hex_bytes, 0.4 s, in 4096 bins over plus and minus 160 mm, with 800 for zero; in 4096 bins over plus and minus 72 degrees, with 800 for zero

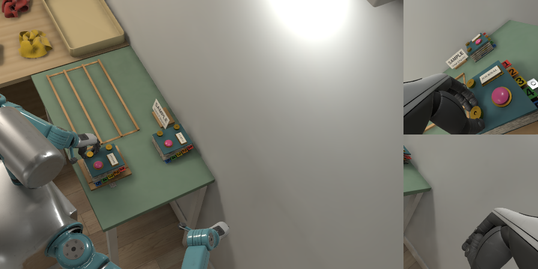R 229 1492 581, 1 100 0, 77 -1 64, 0, tips 21 44 80, 18 48 125, 6 43 74. L -252 1577 949, 0 100 0, -72 0 -69, 25, tips 16 -27 125, 24 -67 126, 7 -67 125. Base. Camera 1665, 10 82 56, 99 -12 0

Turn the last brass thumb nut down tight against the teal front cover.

800800800800800800FFF8008008008008008008008008008017F78297F8807666F2A7FC7E980280185B801800847801800800800
